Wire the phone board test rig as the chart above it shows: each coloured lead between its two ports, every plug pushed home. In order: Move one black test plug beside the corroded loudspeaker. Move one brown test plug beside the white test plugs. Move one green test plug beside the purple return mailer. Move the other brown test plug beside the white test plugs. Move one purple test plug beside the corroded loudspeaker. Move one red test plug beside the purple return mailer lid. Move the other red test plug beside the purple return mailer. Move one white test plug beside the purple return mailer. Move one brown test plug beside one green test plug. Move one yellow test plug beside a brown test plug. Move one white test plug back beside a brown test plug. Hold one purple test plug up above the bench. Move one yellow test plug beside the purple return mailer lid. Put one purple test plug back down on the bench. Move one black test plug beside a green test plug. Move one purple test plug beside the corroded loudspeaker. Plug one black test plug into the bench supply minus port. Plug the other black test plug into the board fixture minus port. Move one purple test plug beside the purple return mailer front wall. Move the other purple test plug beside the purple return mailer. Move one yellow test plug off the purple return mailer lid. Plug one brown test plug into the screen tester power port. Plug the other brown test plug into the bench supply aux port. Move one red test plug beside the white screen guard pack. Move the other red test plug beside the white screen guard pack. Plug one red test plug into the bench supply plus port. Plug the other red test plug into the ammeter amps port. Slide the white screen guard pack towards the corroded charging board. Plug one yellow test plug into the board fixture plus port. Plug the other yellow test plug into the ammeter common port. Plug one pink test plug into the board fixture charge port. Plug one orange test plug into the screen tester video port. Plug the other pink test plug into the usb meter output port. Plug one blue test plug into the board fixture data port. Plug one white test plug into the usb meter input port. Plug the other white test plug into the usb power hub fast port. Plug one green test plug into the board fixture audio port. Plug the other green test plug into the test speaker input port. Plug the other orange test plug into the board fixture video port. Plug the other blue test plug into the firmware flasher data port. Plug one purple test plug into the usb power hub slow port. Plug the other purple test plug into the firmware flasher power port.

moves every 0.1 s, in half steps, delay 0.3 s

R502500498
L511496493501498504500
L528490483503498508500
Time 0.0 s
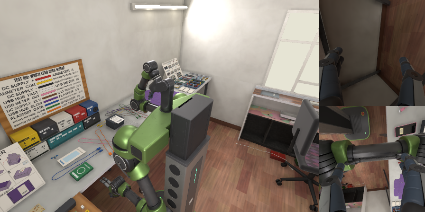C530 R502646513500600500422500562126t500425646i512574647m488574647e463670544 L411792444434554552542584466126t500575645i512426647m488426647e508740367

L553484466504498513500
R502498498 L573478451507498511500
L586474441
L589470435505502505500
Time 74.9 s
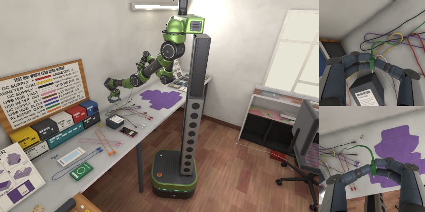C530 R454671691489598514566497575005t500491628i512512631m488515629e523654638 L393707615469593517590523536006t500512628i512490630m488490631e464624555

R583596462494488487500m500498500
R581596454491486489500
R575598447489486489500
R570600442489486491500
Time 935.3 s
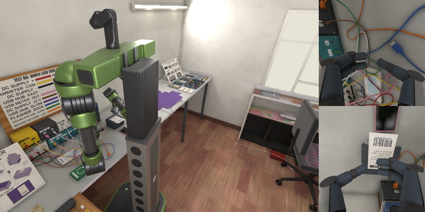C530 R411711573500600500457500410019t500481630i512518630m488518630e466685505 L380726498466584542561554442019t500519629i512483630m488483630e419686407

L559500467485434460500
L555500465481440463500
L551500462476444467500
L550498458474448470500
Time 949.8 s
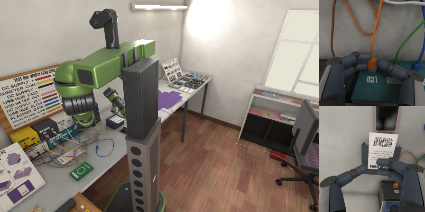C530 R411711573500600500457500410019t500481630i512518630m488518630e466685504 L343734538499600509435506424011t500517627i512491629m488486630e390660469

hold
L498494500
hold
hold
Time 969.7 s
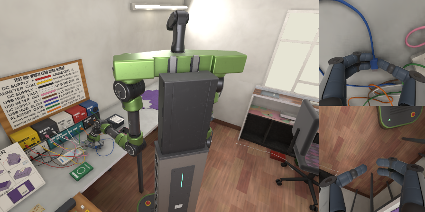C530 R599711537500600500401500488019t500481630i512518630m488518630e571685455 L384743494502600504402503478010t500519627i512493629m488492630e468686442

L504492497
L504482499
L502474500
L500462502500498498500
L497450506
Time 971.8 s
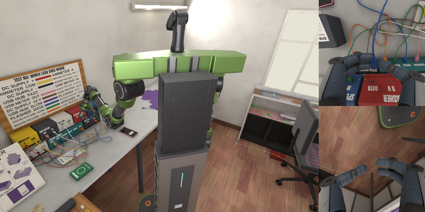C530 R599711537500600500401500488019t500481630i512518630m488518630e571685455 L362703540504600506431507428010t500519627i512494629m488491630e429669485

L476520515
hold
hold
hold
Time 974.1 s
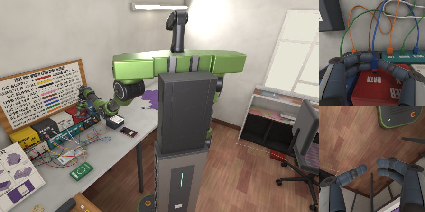C530 R599711537500600500401500488019t500481630i512518630m488518630e571685455 L352708549509599508431512428010t500519627i512494629m488491630e418656494

L498498500t500494498i500504498m500507497
hold
hold
hold
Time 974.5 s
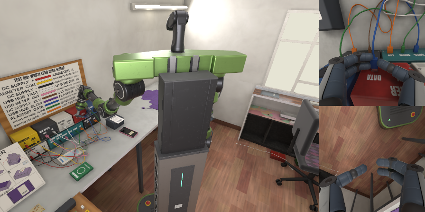C530 R599711537500600500401500488019t500481630i512518630m488518630e571685455 L351708549510599508431512429009t500519627i512494629m488491631e417655495

hold
L500498500504500497500t500493497i500507497m500509495
L498498500509500493500m500510494
L496496499511500489500t500492496i500507496
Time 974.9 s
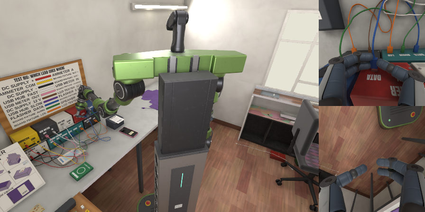C530 R599711537500600500401500488019t500481630i512518630m488518630e571685455 L350708549510599508431512429009t500518627i512493630m488491631e417655495

L496496501514500488500
L494496503t500493497
hold
L493498505495500505500
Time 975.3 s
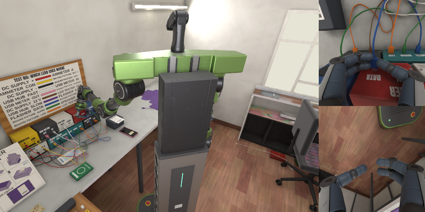C530 R599711537500600500401500488019t500481630i512518630m488518630e571685455 L350708549513599511432517429008t500518627i512494630m488491631e416655494

L493498505489500511500
L489498509
L487496510498500504500
L482496512
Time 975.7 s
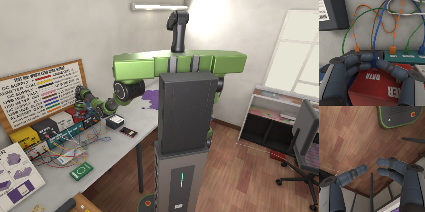C530 R599711537500600500401500488019t500481630i512518630m488518630e571685455 L350708550516598514432522430007t500517627i512494630m488492631e415654494

L478496511
L478496513
hold
hold
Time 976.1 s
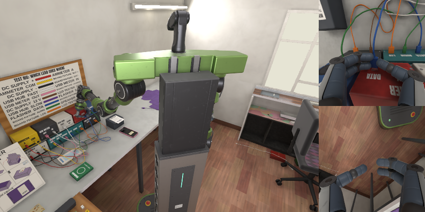C530 R600711537500600500401500488019t500481630i512518630m488518630e571685455 L350707550514599511432517429008t500518628i512494630m488492631e415653495

hold
L485498510
L489500507
L489502505
hold
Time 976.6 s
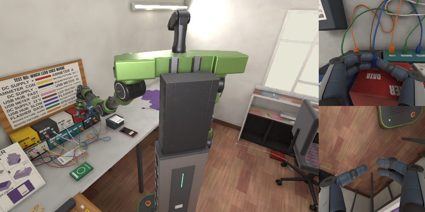C530 R600711537499600500401499488019t500481630i512518630m488518630e571685455 L350707550514598511432517429008t500518628i512494630m488492631e414652496

L489500507
hold
hold
hold
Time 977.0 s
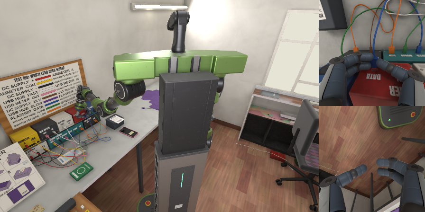C530 R600711537500600500401500488019t500481630i512518630m488518630e571685455 L350708550514598511432517429008t500518628i512494630m488492631e415653495

hold
L496500501
L500500498
L502500496
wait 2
L502498498
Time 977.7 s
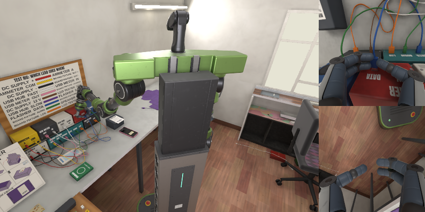C530 R599711537500600500401500488019t500481630i512518630m488518630e571685455 L350708550513598512432517429007t500518628i512495630m488492631e415654495

L500498500
L498498502
hold
hold
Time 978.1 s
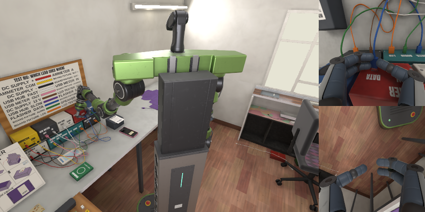C530 R599711537500600500401500488019t500481630i512518630m488518630e571685455 L350708549513598512432517429007t500517627i512495629m488492631e416655494

hold
hold
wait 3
L498498500516500484500
L496496498530500472500
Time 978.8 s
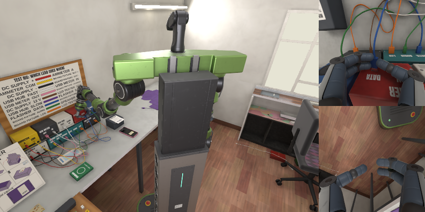C530 R599711537500600500401500488019t500481630i512518630m488518630e571685455 L350708549513598511432517429007t500517627i512495630m488492631e416654495

L496496498530500472500
hold
hold
L498496502
hold
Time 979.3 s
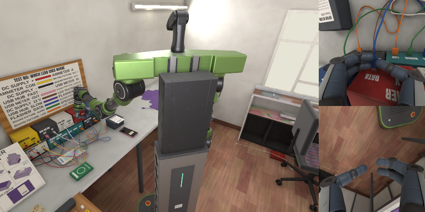C530 R599711537500600500401500488019t500481630i512518630m488518630e571685455 L350708549524595522435532432006t500516627i512495629m488492631e413654492

hold
hold
hold
hold
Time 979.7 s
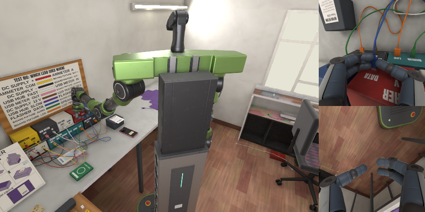C530 R599711537500600500401500488019t500481630i512518630m488518630e571685455 L350707550527593525436537433006t500516626i512495629m488492631e412654491

L498498500511500491500
L498498498520500482500
L498498498520500482500t500495499m500510493
hold
L498496500
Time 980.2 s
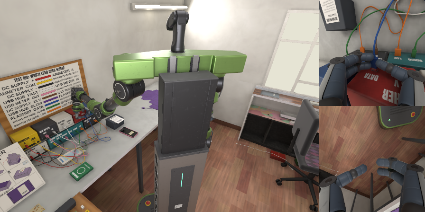C530 R599711537500600500401500488019t500481630i512518630m488518630e571685455 L350707550529592527437540434006t500516626i512495630m488492631e412654491

hold
hold
hold
hold
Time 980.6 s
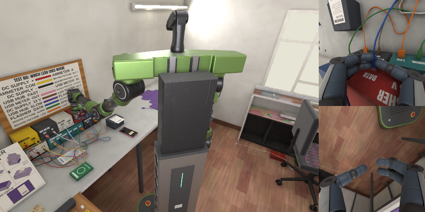C530 R599711537500600500401500488019t500481630i512518630m488518630e571685455 L350707550535588534439548437006t500516627i512495630m488492632e410654488

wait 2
L498498500509500491500m500511492
L496498499518500482500
L494498499528502473500
L494496499530502472500
